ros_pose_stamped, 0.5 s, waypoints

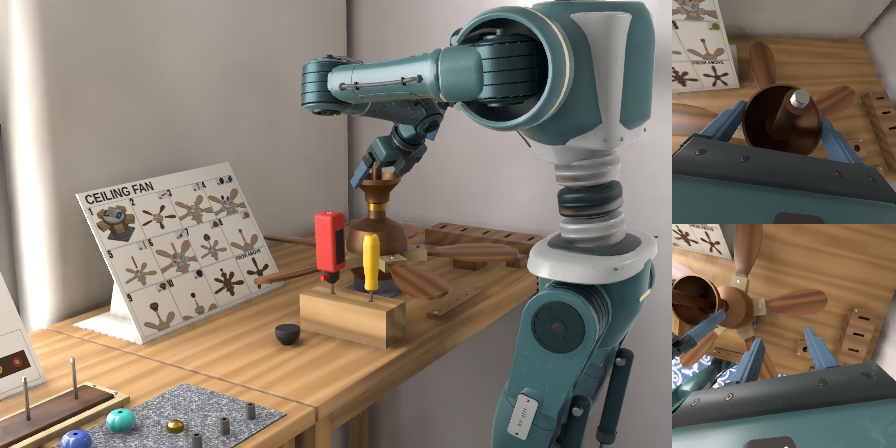R 445 -298 1101, 32 14 -94, 42 -91 0, 56. L 473 -106 1025, 66 -24 -71, -35 -94 0, 99. Base. Camera -469 1431 1358, 55 -80 -23, -83 -56 -1
right_pose: {position: {x: 0.4452, y: -0.2979, z: 1.1013}, orientation: {x: -0.962, y: -0.211, z: -0.172, w: 0.036}}
right_gripper: {position: 0.0560}
left_pose: {position: {x: 0.4728, y: -0.1062, z: 1.0246}, orientation: {x: 0.911, y: -0.162, z: 0.374, w: 0.068}}
left_gripper: {position: 0.0992}
base: {forward: 0.0000, left: 0.0000, turn_left: 0.000}

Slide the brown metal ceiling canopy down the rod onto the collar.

right_pose: {position: {x: 0.4451, y: -0.2980, z: 1.1011}, orientation: {x: -0.962, y: -0.211, z: -0.172, w: 0.036}}
left_pose: {position: {x: 0.4730, y: -0.1063, z: 1.0201}, orientation: {x: 0.910, y: -0.162, z: 0.375, w: 0.068}}
left_gripper: {position: 0.1100}
